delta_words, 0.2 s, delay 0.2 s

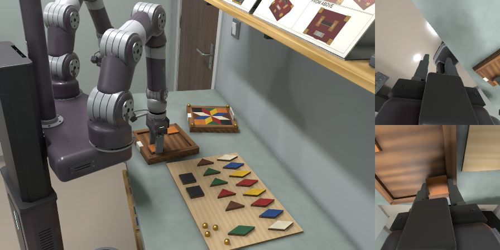R -76 709 1116, 0 100 0, 45 0 -89, 49. L -318 597 1453, 1 100 1, 82 -1 -57, 42. Base. Camera 756, 3 48 88, 100 -6 0

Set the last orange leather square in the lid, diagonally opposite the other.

R down 3 near 2 close 6 L right 0 tipaway 0 B500500500
